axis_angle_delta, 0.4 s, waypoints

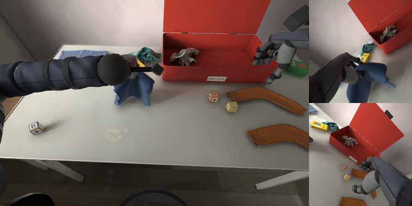R 482 -264 262, 0 0 -100, 100 10 0, 60, tips 15 9 125, 21 84 125, 4 84 125, -13 84 122, -28 87 109. L 535 132 150, 26 3 -96, -96 -12 -26, 0, tips 19 -45 121, 29 -60 126, 3 -59 126, -13 -54 122, -27 -55 109. Base. Head 6 52. Camera 125 8 531, 61 6 -79, 10 -99 0

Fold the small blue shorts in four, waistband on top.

right position: 0.0 0.0 0.0; gripper: 6.0; thumb: 0.0 0.0 0.0; index: 0.0 0.0 0.0; middle: 0.0 0.0 0.0; ring: 0.0 0.0 0.0; little: 0.0 -0.1 0.0
left position: 2.0 -0.6 5.5; rotation: 0.11 -0.98 -0.19 2.8; thumb: 0.2 -3.2 -2.0; index: -0.9 2.2 -1.0; middle: 0.2 1.3 -0.6; ring: 0.0 0.0 0.0; little: 0.0 0.0 0.0
head: 0.0 -0.2
